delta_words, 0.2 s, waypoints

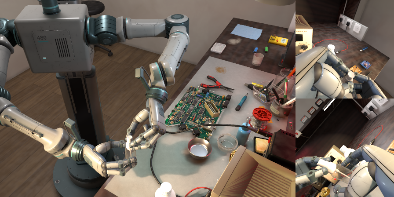R -51 586 445, 96 0 28, 28 1 -96, 43, tips 15 18 121, 23 76 123, 6 76 123, -8 32 78, -18 32 71. L -41 540 450, -70 58 -42, -54 -5 84, 14, tips 15 -30 121, 23 -57 122, 6 -62 123, -8 -29 64, -17 -31 56. Camera 694, 0 65 76, 100 0 0

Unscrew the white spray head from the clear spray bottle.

R left 1 away 2 close 8t500504500i500496500m500495500r500500500l500500500 L up 1 near 1 tipaway 4 close 14t501484494i499505499m500508497r500500499l500500501
